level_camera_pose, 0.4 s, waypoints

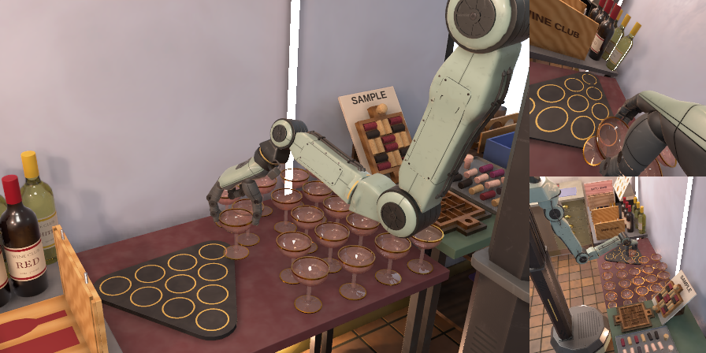R -59 751 1270, 0 100 0, -97 0 25, 78, tips 20 8 149, 30 104 150, 8 105 150, -14 51 68. Base. Camera 1638, 1 45 89, 100 -2 0
R485688567500600500403500525078t500500500i500500500m500500500r500500500 B500500500

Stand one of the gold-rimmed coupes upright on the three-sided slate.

R462686559500600500405500531063t501513500i499493500m500493499r500500499
